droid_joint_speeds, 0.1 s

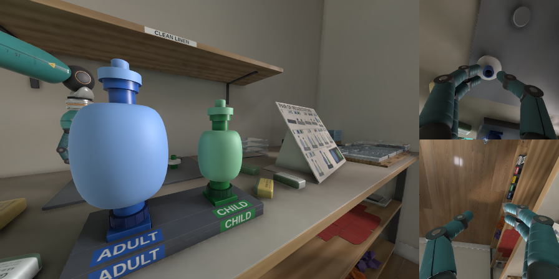R joints 113 101 -79 121 104 -85 -11, 431 -336 127, 0 0 -100, 55 84 0, 56, tips 0 -37 146, 12 36 147, -12 36 147. L joints 106 103 -87 95 -77 77 -17, 481 490 75, 0 0 -100, 85 -52 0, 27, tips 0 22 145, 12 -22 146, -12 -22 146. Torso joints 359. Base. Camera 181 24 183, 96 26 -11, 26 -97 0

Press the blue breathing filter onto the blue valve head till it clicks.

[0.00, 0.00, 0.00, 0.00, 0.00, 0.00, 0.00, 0.55, 0.000, 0.000, 0.000, 0.000, 0.000, 0.000, 0.000, 0.000, 0.000, -0.07, -0.02, -0.03, -0.01, -0.01, -0.10, -0.01, 0.86, 0.000, -0.012, 0.000, 0.000, 0.009, 0.000, 0.000, 0.012, 0.000, 0.000, 0.000, 0.000, 0.00]
